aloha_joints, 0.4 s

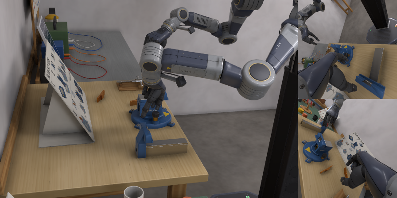R joints 92 46 -85 111 71 -56 -36, 472 -260 191, 33 8 -94, 71 63 30, 26, tips 15 18 124, 15 75 126, 6 44 74, -10 40 66, -22 39 60. L joints 27 64 -62 54 86 -92 -111, 566 140 142, 27 -5 -96, 59 79 12, 82, tips 15 2 125, 24 -96 126, 6 -95 126, -10 -41 66, -21 -39 60. Torso joints 680. Base. Camera 823 1211 692, -21 -88 -42, -98 21 4
[0.463, 1.122, -1.078, 0.938, 1.494, -1.609, -1.942, 0.85, 0.015, 0.002, 0.125, 0.024, -0.096, 0.126, 0.006, -0.095, 0.126, -0.010, -0.041, 0.066, -0.021, -0.039, 0.060, 1.598, 0.805, -1.485, 1.931, 1.233, -0.982, -0.633, 0.27, 0.015, 0.018, 0.124, 0.015, 0.075, 0.126, 0.006, 0.044, 0.074, -0.010, 0.040, 0.066, -0.022, 0.039, 0.060, 0.680, 0.000, 0.000, 0.000]

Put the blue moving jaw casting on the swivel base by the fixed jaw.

[0.386, 1.199, -1.126, 0.806, 1.457, -1.705, -2.211, 0.86, 0.015, 0.002, 0.124, 0.024, -0.096, 0.125, 0.006, -0.095, 0.126, -0.010, -0.041, 0.066, -0.021, -0.039, 0.060, 1.598, 0.805, -1.485, 1.932, 1.233, -0.982, -0.632, 0.28, 0.014, 0.018, 0.124, 0.015, 0.075, 0.126, 0.006, 0.044, 0.074, -0.010, 0.040, 0.066, -0.021, 0.039, 0.060, 0.680, 0.000, 0.000, 0.000]
